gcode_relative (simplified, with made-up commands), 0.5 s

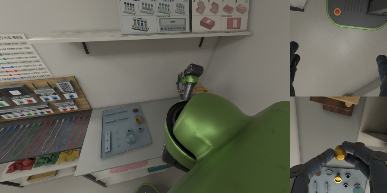R 323 -737 1128, 4 -10 -99, -91 40 -8, 12, tips 0 -15 145, 12 13 146, -12 16 146. L 74 220 743, 13 0 -99, -99 0 -13, 126, tips 0 75 145, 12 -74 147, -12 -74 147. Base. Head -47 41. Camera 88 -64 1617, 52 -55 -65, -73 -68 0

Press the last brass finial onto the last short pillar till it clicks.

T1 G91 G1 X-49.8 Y-64.3 Z18.7 A6.0 B2.5 C-11.4 S0.0
T1 M100 (thumb) 0.0 0.0 -0.9
T1 M100 (index) 0.0 -0.9 -1.0
T2 G91 G1 X-0.2 Y-0.3 Z0.0
